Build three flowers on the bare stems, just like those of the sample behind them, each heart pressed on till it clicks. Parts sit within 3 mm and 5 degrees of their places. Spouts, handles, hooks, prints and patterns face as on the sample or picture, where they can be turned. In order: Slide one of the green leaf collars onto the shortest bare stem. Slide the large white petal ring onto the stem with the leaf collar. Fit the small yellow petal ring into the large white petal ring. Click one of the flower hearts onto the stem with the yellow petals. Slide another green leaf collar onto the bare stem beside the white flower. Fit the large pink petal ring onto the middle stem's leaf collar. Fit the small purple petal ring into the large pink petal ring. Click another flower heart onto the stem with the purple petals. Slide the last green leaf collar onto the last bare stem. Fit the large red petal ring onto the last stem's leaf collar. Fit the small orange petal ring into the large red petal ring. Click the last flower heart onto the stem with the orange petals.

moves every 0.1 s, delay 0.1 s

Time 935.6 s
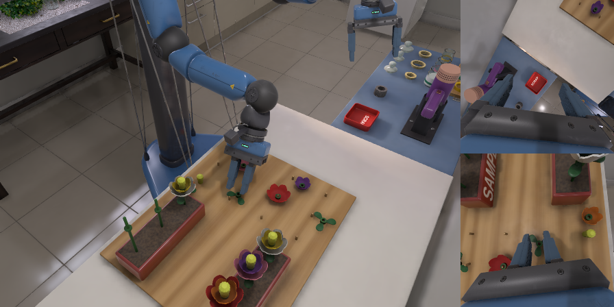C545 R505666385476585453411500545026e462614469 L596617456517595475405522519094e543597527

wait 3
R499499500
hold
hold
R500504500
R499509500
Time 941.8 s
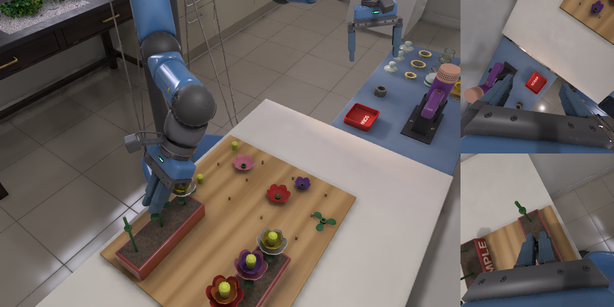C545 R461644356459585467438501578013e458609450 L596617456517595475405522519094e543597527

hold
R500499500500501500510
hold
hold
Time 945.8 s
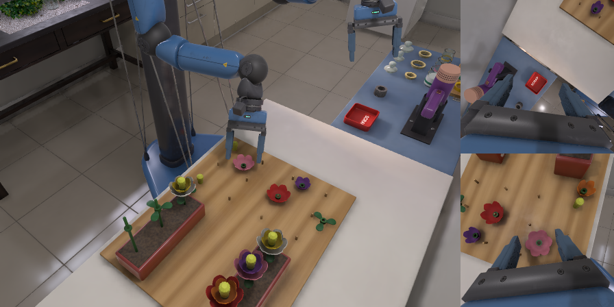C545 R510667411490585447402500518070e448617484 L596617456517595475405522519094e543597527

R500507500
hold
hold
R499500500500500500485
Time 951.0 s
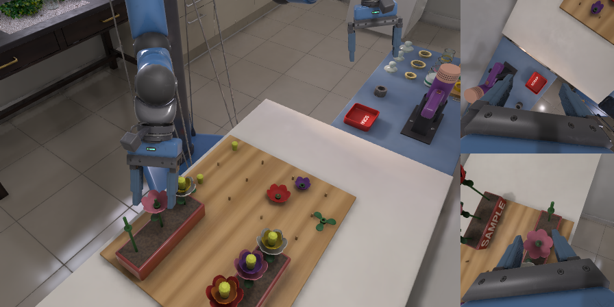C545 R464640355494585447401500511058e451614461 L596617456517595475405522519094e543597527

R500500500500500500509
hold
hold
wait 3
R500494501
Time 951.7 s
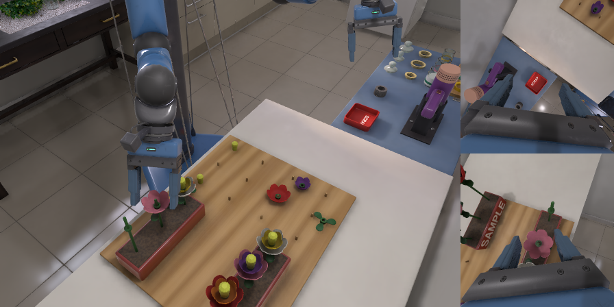C545 R464640355494585447401500511067e451614461 L596617456517595475405522519094e543597527

R500485501
R508481504500501500483
R522482510
R534489515499501500500
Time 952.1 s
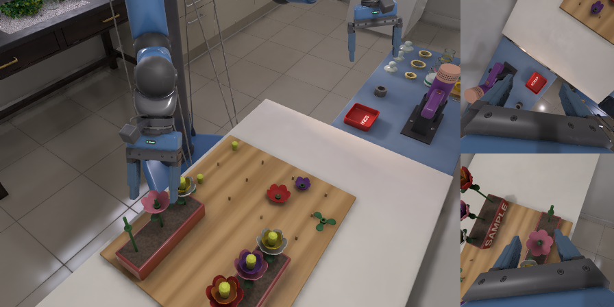C545 R466634357493585447401500512067e452613460 L595617456517595475405523519094e543597527

R541499517
R543507519500501500500
R543510519500501500500
R543512519499501500500
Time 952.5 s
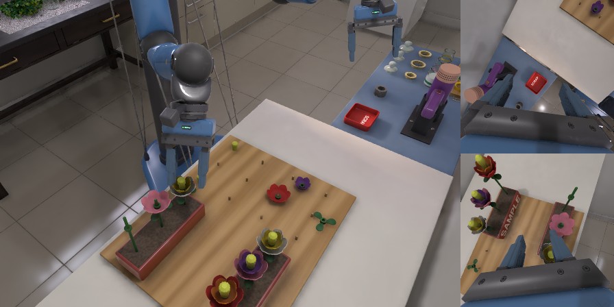C545 R484634364492584446401500514050e457614463 L596617456517595475405522519094e543597527

R542514518499501499500
R542515518499501499500
R542515518499502500500
R542515518
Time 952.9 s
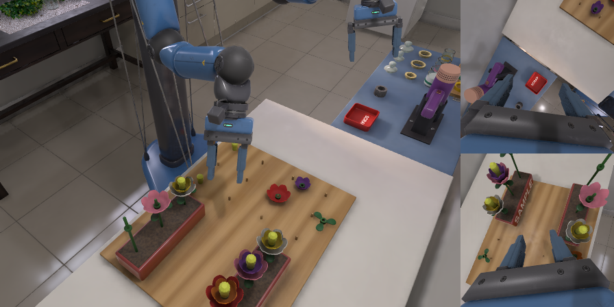C545 R503641372491583445401500516050e462613465 L595617456517595475405523519094e543597527

R542516518500501500500
R541517518500501500500
R540518518499501500500
R540519518499501500500
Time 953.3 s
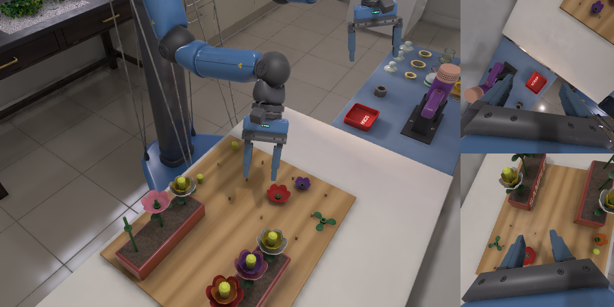C545 R522648380489583445402499518050e470611465 L596617456517595475405523519094e543597527

R540519518500501499500
R539519517500501499500
R537521516
R530520514500501500500
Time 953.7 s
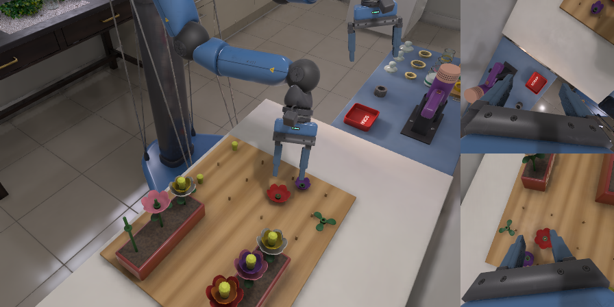C545 R540657388488582444402500520050e481607464 L596617456517595475405523519094e543597527

R520516509
R510511504
R503505502
hold
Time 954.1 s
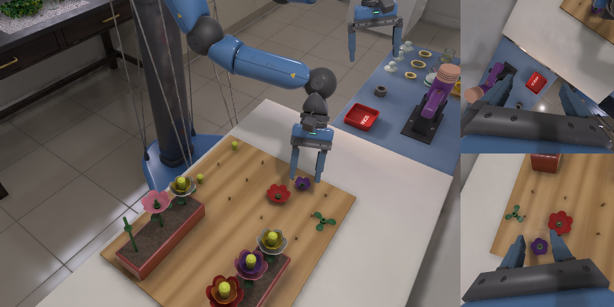C545 R547664391487582444402499521050e486604463 L596617456517595475405522519094e543597527

hold
hold
hold
hold
hold
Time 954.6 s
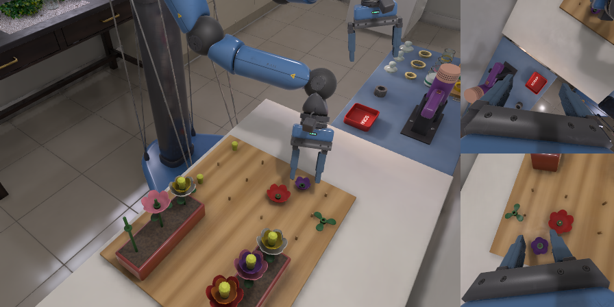C545 R548664391488582444402500521050e486605463 L596617456517595475405522519094e543597527

R499506500499501500500
R499512500
R499512500500501499500
R500509500
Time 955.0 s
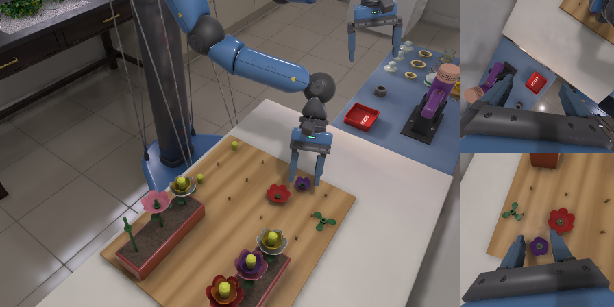C545 R547668391488582444402500522050e486604462 L596617456517595475405522519094e543597527

R499505501
hold
hold
R500500500500500500486
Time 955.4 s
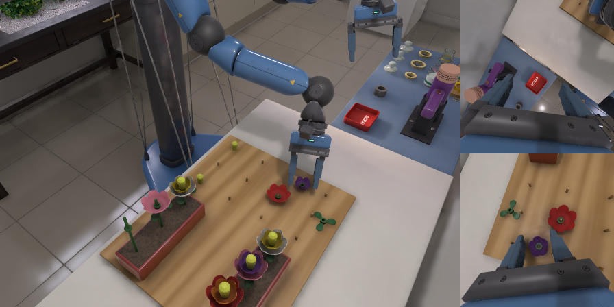C545 R547669391488582444403501522050e486604462 L596617456517595475405522519094e543597527

hold
hold
hold
hold
hold
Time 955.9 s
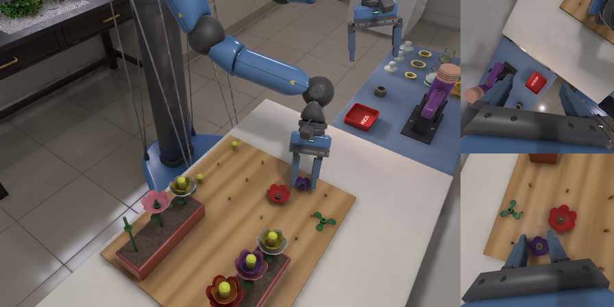C545 R547669391488582444403501522039e486604462 L596617456517595475405522519094e543597527

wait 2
R500492500
R499484500
R495477498
R488473495
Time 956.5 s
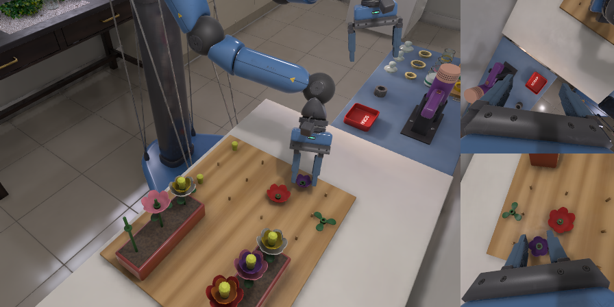C545 R547665391488582444402501522039e484605463 L596617456517595475405522519094e543597527

R476472489
R465472484
R460474482
R458477481
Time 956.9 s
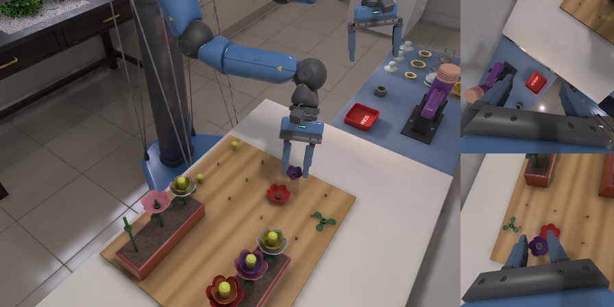C545 R535652386488582444402501522039e475609464 L596617456517595475405522519094e543597527

R456480481
R456482481
R456483480
R456483480
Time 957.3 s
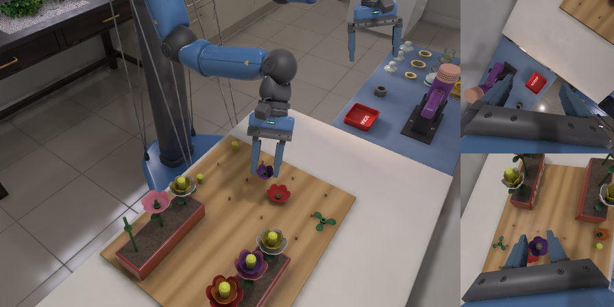C545 R516643377488582444402501522039e466612465 L596617456517595475405522519094e543597527

R455484480500501500500
R455485480
R455486480
R454487480
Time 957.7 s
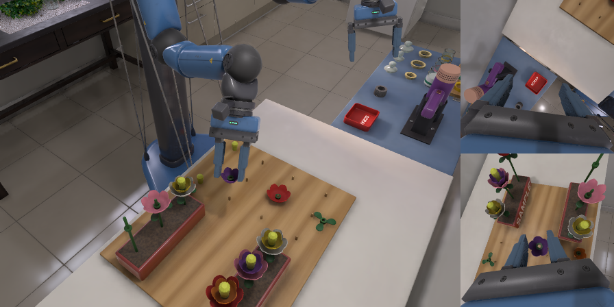C545 R496637369488582444403501523039e459613464 L596617456517595475405522519094e543597527

R454487480
R455488480
R456491480499501500500
R458494481
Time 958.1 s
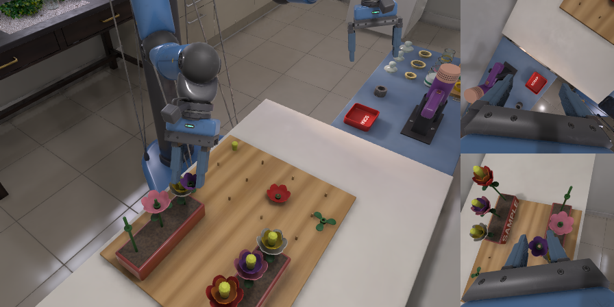C545 R475631360488582444403501523039e454613461 L596617456517595475405522519094e543597527

R468499486
R479503491
R490503496
hold
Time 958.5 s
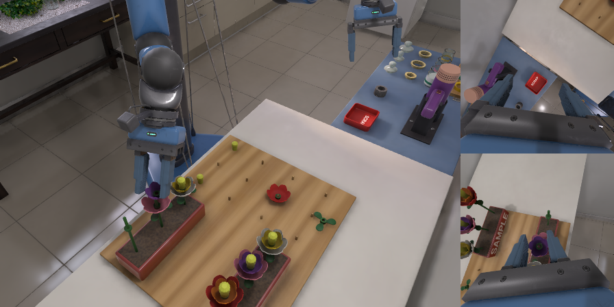C545 R462631354488582444403501523039e452613459 L595617456517595475405523519094e543597527

hold
hold
hold
hold
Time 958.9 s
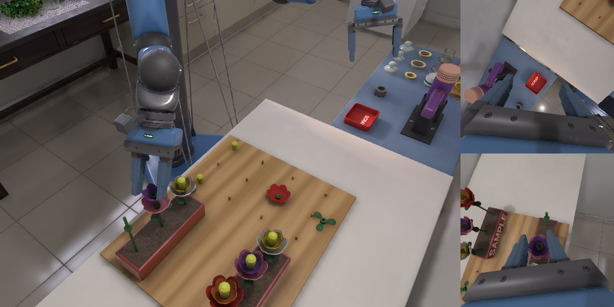C545 R462632354488582444403501523039e452613459 L596617456517595475405522519094e543597527

hold
R501502501
R502504501501500501500
R501506501
R500507500500500500500
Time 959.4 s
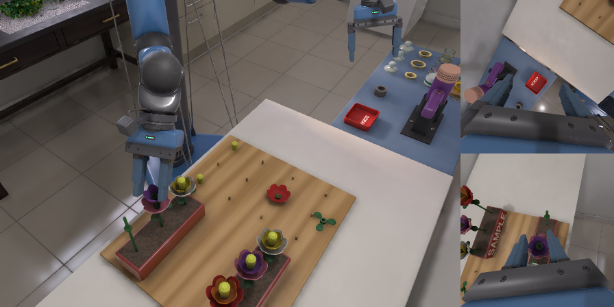C545 R463633354487582444403500523039e452613460 L596617456517595475405522519094e543597527

R500508500
R500508500
R500507500
R500505500
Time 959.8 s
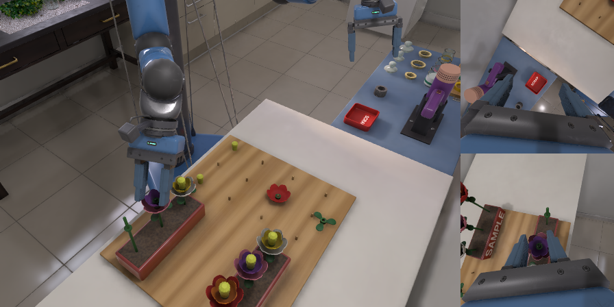C545 R463637354487582444403501524039e452613461 L596617456517595475405523519094e543597527

hold
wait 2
R499500500500500500508
hold
hold
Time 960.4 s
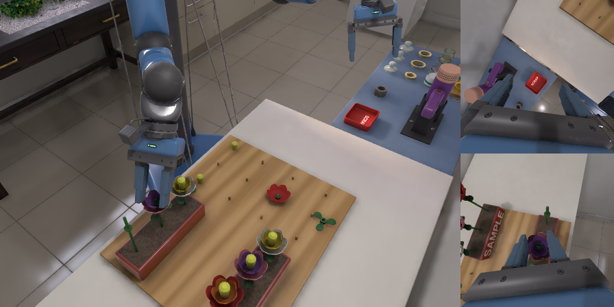C545 R463638354487582444403501523039e452613461 L596617456517595475405522519094e543597527

R500499501
hold
hold
R501495501500499500500
R502485503
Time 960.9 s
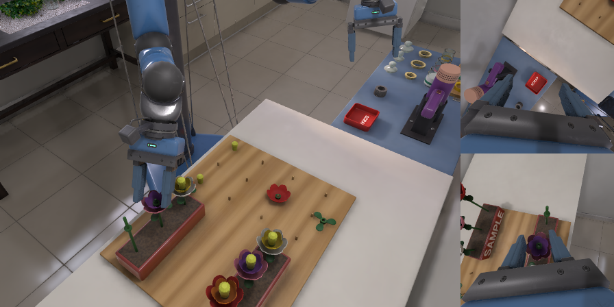C545 R463637354487582444403500523047e452613461 L596617456517595475405522519094e543597527

R507482512500497500481
R516488528501493500500
R522497539501490500500
R524504542501489500500
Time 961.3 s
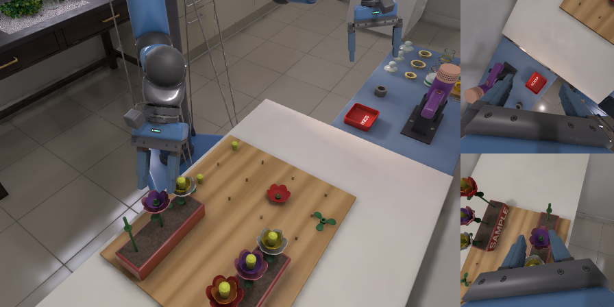C545 R468632363491582444401500516047e451615468 L596617456517595475405522519094e543597527

R524510542501488500500
R524513541501488499500
R523515541501487499500
R523516541501486500500
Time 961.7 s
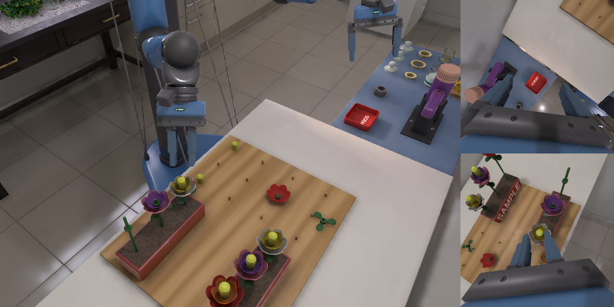C545 R479636381502583444400500498028e446617484 L596617456517595475405522519094e543597527

R523517540501486500500
R524518540501486500500
R524518540501486500500
R523519540502486500500
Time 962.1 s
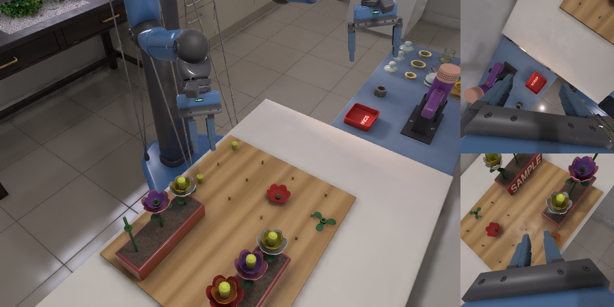C545 R489644399513584447403500476028e438616496 L596617456517595475405522519094e543597527

R522520540502487500500
R522521539501488500500
R522522538501489500500
R521523536501490500500
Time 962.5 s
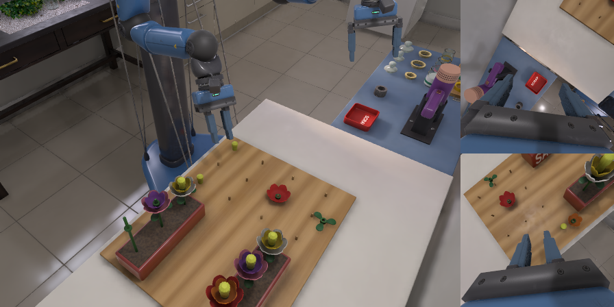C545 R500653417522585451409500458028e428614501 L596617456517595475405522519094e543597527

R517522529501492500500
R511519519501494500500
R505512510
R502505504500499499500
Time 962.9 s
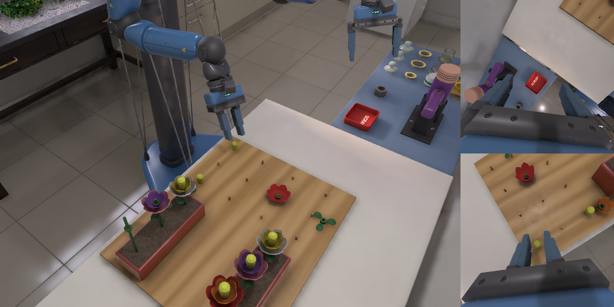C545 R506662428527585455414500448028e424613500 L596617456517595475405522519094e543597527

hold
hold
hold
hold
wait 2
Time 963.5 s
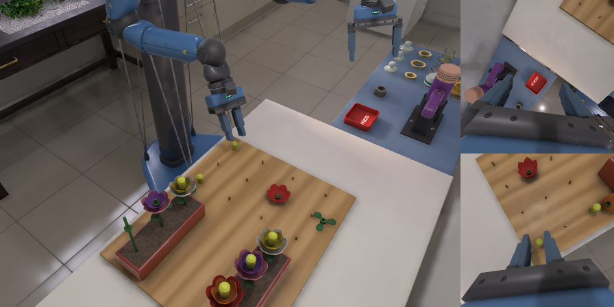C545 R506662429528585455415500448028e424613500 L596617456517595475405522519094e543597527

R500504499
R500509497
R501511498
R501511500
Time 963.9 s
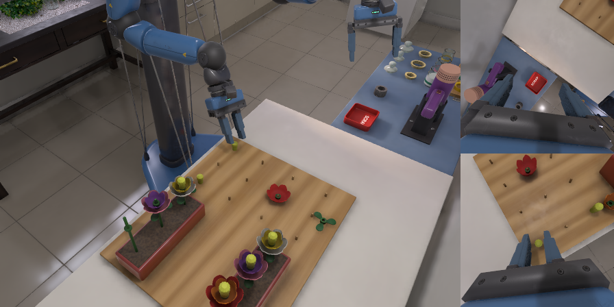C545 R506666428528585455415500448028e424613500 L596617456517595475405522519094e543597527

R500509500
R499507500
hold
R500501500
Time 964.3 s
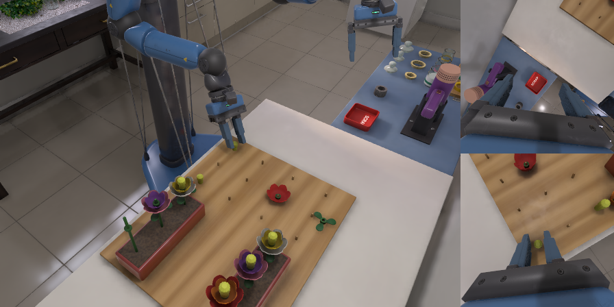C545 R506669428528585455415500448028e424613500 L596617456517595475405522519094e543597527

R500500500500500501472
hold
R500500500500500500500
hold
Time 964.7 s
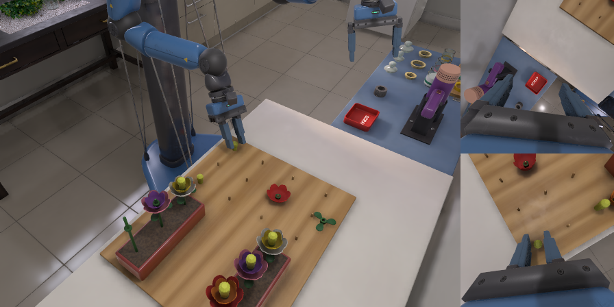C545 R506669428527585455415500448028e425613499 L596617456517595475405522519094e543597527

hold
hold
hold
hold
R500492500
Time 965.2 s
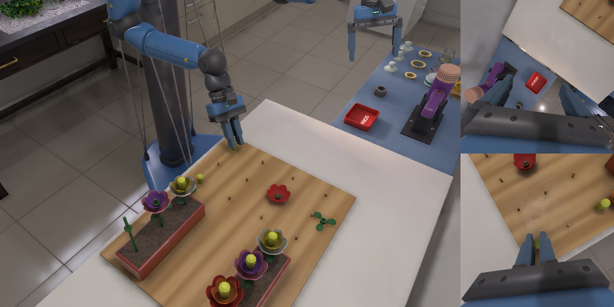C545 R506669428527585455415500448015e425613500 L596617456517595475405522519094e543597527

R500484500
R497478497500503500500
R494474491500506500500
R489470480500509500500
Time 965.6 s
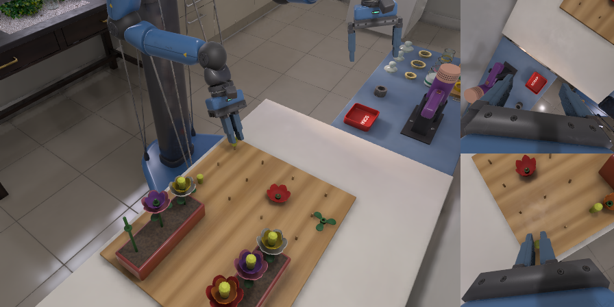C545 R505662427526585454413500451015e425613500 L596617456517595475405522519094e543597527

R483469470500512500500
R479471464500514500500
R478474462500516501500
R478476462500517501500
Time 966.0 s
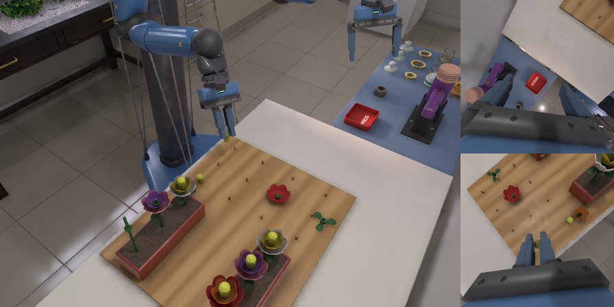C545 R498648413518585451405501468015e434615497 L596617456517595475405522519094e543597527

R477478462499517500500
R477480462499517500500
R477481462500517501500
R477482462500518501500
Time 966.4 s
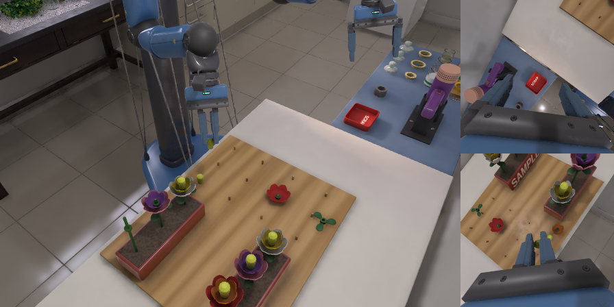C545 R487639397504585448400501493015e444617487 L596617456517595475405523519094e543597527

R477483462500518500500
R477484462500517500500
R476485461500517501500
R475487459499516501500
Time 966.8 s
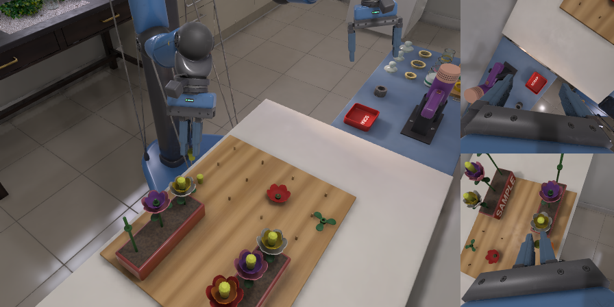C545 R477632379490585449402500520015e452616472 L596617456517595475405522519094e543597527

R475488459499515500500
R476493460500514500500
R477498462500512500500
R484506473499508500500
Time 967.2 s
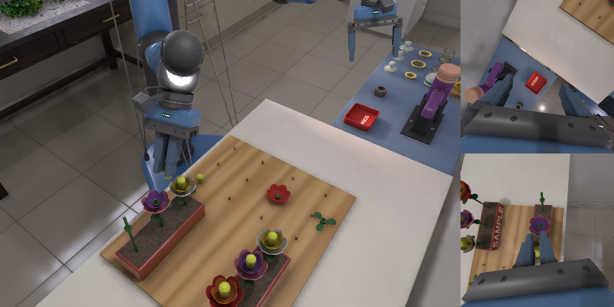C545 R466628361478585453409500542015e455611456 L596617456517595475405522519094e543597527

R492511486499505500500
R497508496
R499502500
R500500501500500500500
